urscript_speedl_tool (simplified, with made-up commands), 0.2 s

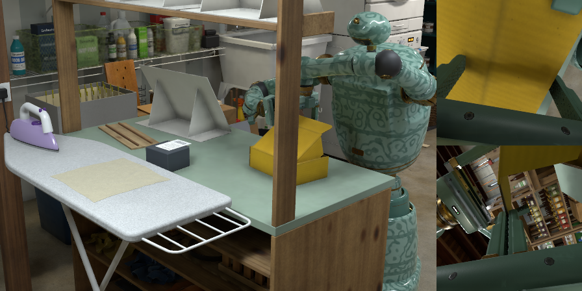R 265 625 2266, 60 0 -80, 17 98 13, 2. L 300 639 2180, 0 100 1, 79 -1 62, 110. Base. Camera 1614, 0 31 95, 100 0 0

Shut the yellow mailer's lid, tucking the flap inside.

right: speedl(in_tool([0.008, 0.070, 0.003, -0.01, 0.00, -1.44]), a=5)
right: rq_move(255)
left: speedl(in_tool([0.000, 0.000, 0.000, 0.00, 0.00, 0.00]), a=5)
left: rq_move(0)
set_base([0.000, 0.000, 0.00])
